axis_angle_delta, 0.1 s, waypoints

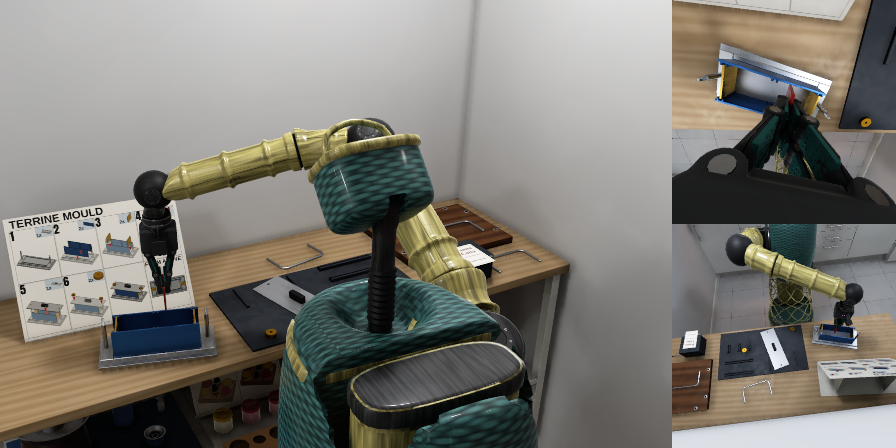R 695 224 179, 0 0 -100, -19 -98 1, 3. Base. Camera -885 509 1073, 82 -38 -43, -41 -91 1

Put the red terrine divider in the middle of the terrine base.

position: -0.2 2.4 -1.6; rotation: 0.37 -0.32 -0.87 0.6; gripper: 0.0
base: 0.0 0.0 0.0
